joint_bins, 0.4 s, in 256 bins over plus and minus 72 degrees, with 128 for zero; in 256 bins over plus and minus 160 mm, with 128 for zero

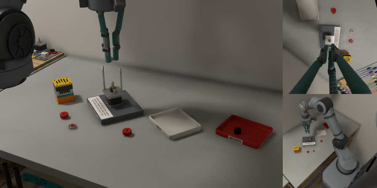R joints 30 -33 31 94 -18 65 -110, 580 -60 171, -1 -1 -100, -99 -10 2, 13. Torso joints 817. Base. Camera -217 -584 535, 78 42 -46, 46 -89 -3

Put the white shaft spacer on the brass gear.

129 126 138 134 134 109 134 16 128 128 128 128
